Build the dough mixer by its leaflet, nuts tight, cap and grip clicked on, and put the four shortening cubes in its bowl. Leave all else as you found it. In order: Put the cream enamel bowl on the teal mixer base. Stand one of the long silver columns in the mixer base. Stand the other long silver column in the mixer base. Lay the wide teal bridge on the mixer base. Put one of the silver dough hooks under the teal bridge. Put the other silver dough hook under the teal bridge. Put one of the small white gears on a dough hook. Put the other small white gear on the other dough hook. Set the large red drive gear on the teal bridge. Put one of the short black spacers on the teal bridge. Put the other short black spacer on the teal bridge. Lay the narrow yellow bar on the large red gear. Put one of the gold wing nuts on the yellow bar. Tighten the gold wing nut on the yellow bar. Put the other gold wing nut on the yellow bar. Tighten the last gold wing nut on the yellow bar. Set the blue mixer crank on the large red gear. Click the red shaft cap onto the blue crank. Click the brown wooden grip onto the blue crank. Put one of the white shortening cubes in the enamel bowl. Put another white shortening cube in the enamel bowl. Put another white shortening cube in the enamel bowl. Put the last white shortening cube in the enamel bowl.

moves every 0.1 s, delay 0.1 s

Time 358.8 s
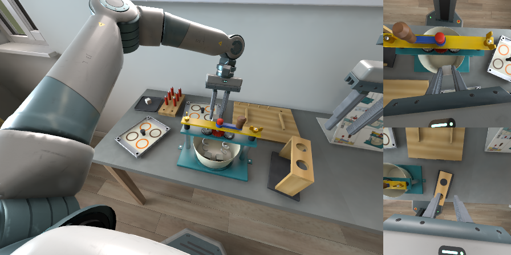C546 R609570316500600500594500466042e657517248 L530601360489595472401491510029e458516355 E520546

L494540488
L493548485e499522506
L493551484e500523506
L494547485
L494541486
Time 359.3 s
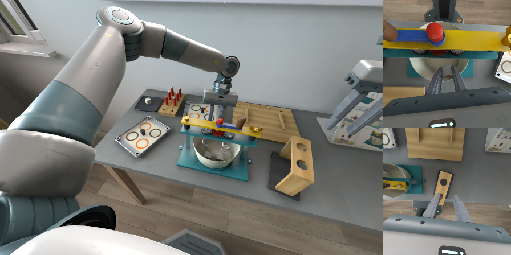C546 R609570316500600500594500466042e657517248 L528618355489595471401491510029e458524357 E520546

L495531489500500499500
L496521493
L498511496
hold
hold
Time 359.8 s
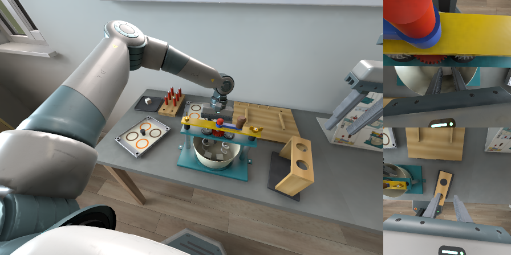C546 R609570316500600500594500466042e657517248 L527629352489595471401492509029e458529358 E520546

hold
hold
L498500499500500500510
L498500499500500500507
hold
hold
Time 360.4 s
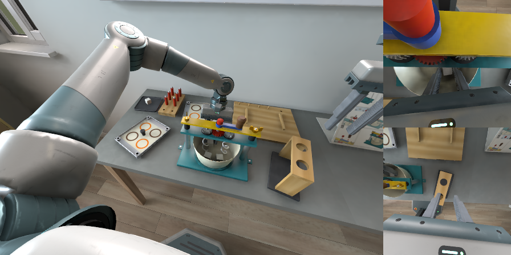C546 R609570316500600500594500466042e657517248 L527629351489595471401492510036e458529358 E520546

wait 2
L500492501
L501484504
L503469509
L504456512
L505443516
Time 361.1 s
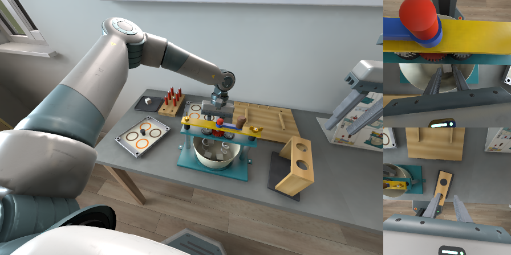C546 R609570316500600500594500466042e657517248 L528621354489595471401492509036e457525357 E520546

L506437518
L504438518500503500500
L501443518500507500500
L492453521500513500500
L482463525500519499500e500488496
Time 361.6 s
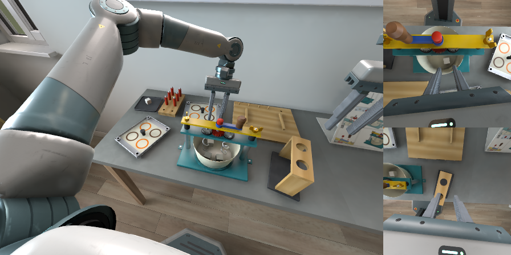C546 R609570316500600500594500466042e657517248 L529597362488595472402492516036e458515355 E520546

L472474529500523499500
L464483531500524499500
L460490532500524500500
L458494532500525500500
L458498531500525500500
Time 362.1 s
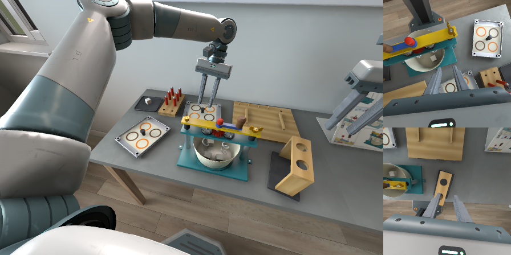C546 R609570316500600500594500466042e657517248 L516590375480595478412493548036e452513354 E520546

L458500531500525499500
L458502530500525499500
L457503531500525500508
L457504530499525500500
L458505531499524500500e482506500
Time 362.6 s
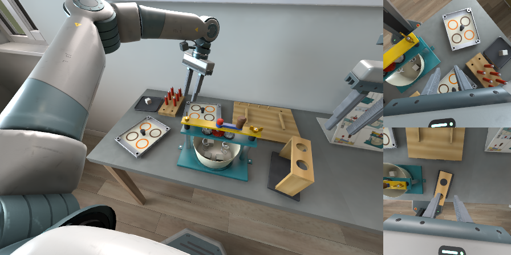C546 R609570316500600500594500466042e657517248 L499591388475596485435495576044e443516355 E520546

L458505530499524500500
L458506530500525500500
L458506530500525500500
L459508530500525500500
L459508531500525500500
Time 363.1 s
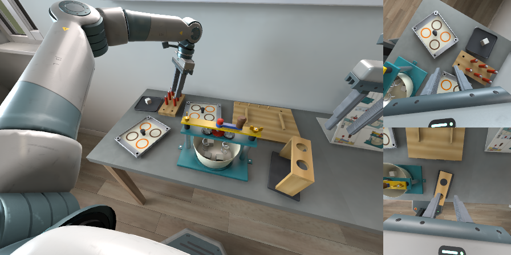C546 R609570316500600500594500466042e657517248 L482594402471596494466496594044e433519355 E520546

L459508530500525500500
L459509530499525500500
L460509530499525500500
L460510530499525500500
L460510530500525500500e482509498
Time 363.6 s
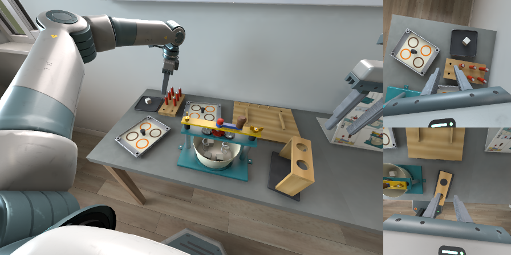C546 R609570316500600500594500466042e658517248 L465598415471596503501498600044e424523354 E520546

L460511530500524500500e482509497
L461511530500524500500
L462513529500525500500
L462514529500525501500
L463517529500525501500
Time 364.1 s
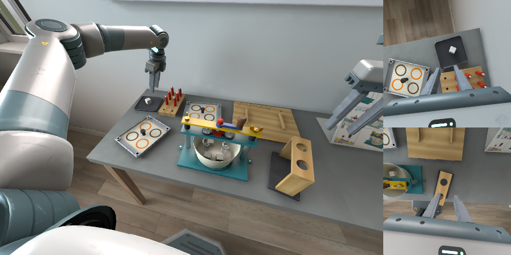C546 R609570316500600500594500466042e658517248 L449603428474596512536498593044e415527352 E520546

L464519528500525501500
L467523526500525501500
L470528524500525501500
L477533519500523500500
L485536512500520500500
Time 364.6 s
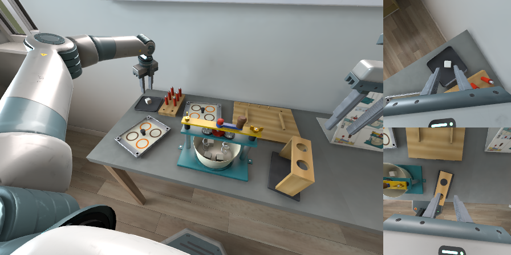C546 R609570316500600500594500466042e658517248 L436614439478596519566500575044e410535352 E520546

L493531506500513500500
L497523502
L500512500
L500505499501501500500
hold
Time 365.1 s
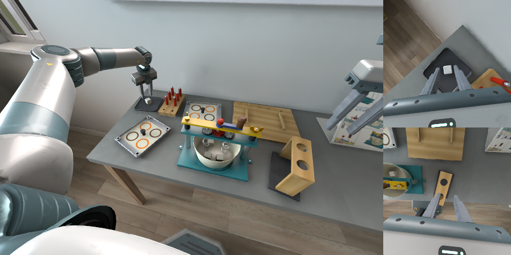C546 R609570316500600500594500465042e658517248 L434624441481596522575500567044e409540352 E520546

hold
hold
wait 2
L502498498
hold
L502498498
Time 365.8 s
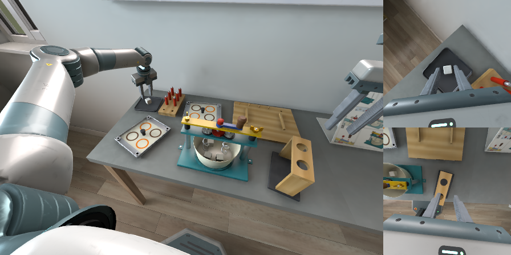C546 R609570316500600500594500466042e658517248 L435624441481596522575499566044e408540352 E520546

hold
hold
hold
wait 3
L500504499500499500497
L500510499500499500496
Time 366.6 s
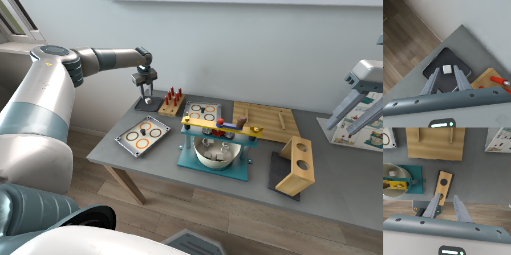C546 R609570316500600500594500466042e658517248 L435624441481596522575499566041e408540352 E520546

L500517499
L500521499500499501497
L500519499
L500515499
hold
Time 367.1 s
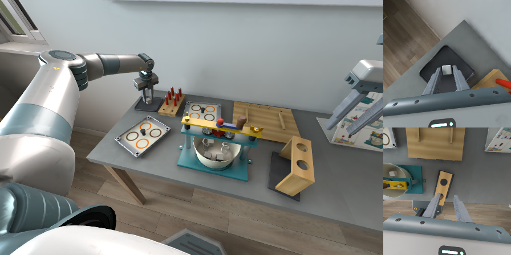C546 R609570316500600500594500466042e658517248 L435632441480596522574500567037e410544353 E520546

hold
L500500498
L500499498500500499497
L500499499500500499496
L500499499
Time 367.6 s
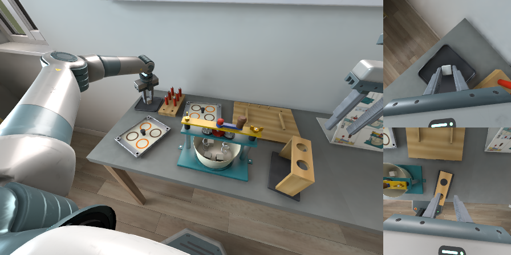C546 R609570316500600500594500466042e658517248 L435633441480596522574500567033e410545353 E520546

L500499499500500500497
hold
L500499499500500500497
hold
hold
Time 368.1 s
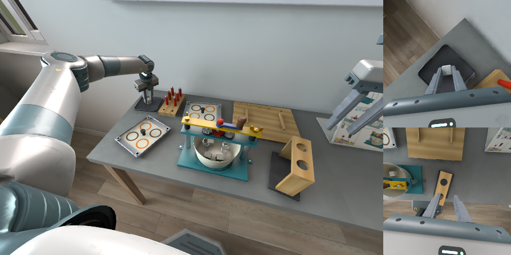C546 R609570316500600500594500466042e658517248 L435633441481596521574500567029e410545353 E520546

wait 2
L500492498500500500496e504494501
L500484498500500500509
L500470498500498500500
L502459497500495501500
L510453491500489501500
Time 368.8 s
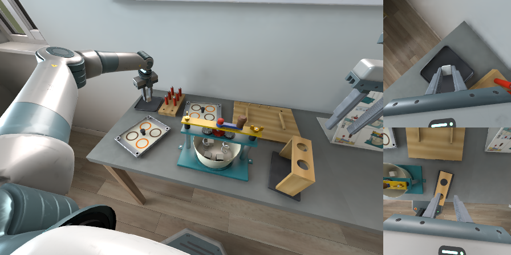C546 R609569316500600500594500466042e658517248 L435625440480596521572500569029e410540352 E520546

L520453484500483501500
L530458476499479501500
L537465470499477501500
L542471466499476501500
L545476464499475500500
